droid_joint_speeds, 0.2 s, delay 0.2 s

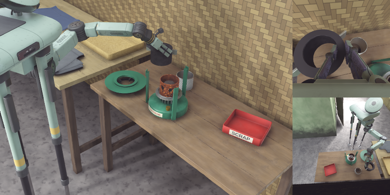R joints -10 97 82 92 119 67 -55, 805 -425 947, 59 -42 -69, -56 -83 4, 21. Torso joints 600. Base. Camera -887 -1108 1901, 74 35 -58, 44 -90 2

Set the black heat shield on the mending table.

[-0.01, -0.27, 0.23, -0.10, 0.34, -0.17, -0.18, 0.90, 0.000, 0.000, 0.000, 0.00]
